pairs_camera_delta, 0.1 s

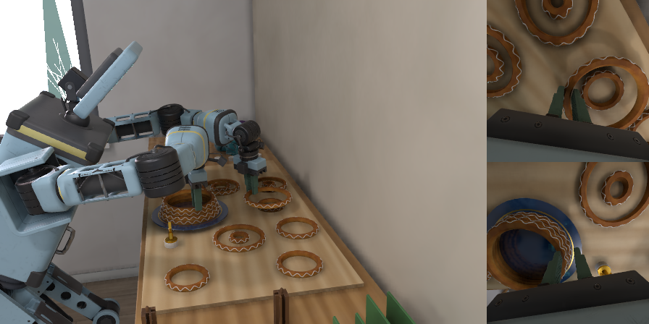R -141 129 1381, 4 95 33, 34 29 -89, 24. L 30 95 1564, 9 92 39, 72 21 -66, 16. Base. Camera 652, -4 -95 -32

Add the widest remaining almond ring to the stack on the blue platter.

R: position x=+30 y=+8 z=-30 rotation rx=-0.3 ry=+0.5 rz=+0.4 | L: position x=-31 y=-32 z=-15 rotation rx=+0.2 ry=+6.2 rz=+2.1 grip=-5
